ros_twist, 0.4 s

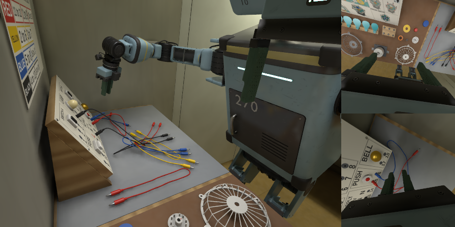R 479 -521 171, 17 -20 -96, -77 -64 0, 22. L 398 220 370, 0 0 -100, 0 -100 0, 110. Base. Camera 621 319 441, -47 -79 -41, -87 48 7

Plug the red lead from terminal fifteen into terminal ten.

right_twist: {linear: {x: -0.054, y: -0.167, z: -0.125}, angular: {x: -0.30, y: -0.12, z: -1.35}}
right_gripper: {position: 0.022}
left_twist: {linear: {x: 0.000, y: 0.000, z: 0.000}, angular: {x: 0.00, y: 0.00, z: 0.00}}
left_gripper: {position: 0.110}
cmd_vel: {linear: {x: 0.000, y: 0.000}, angular: {z: 0.000}}
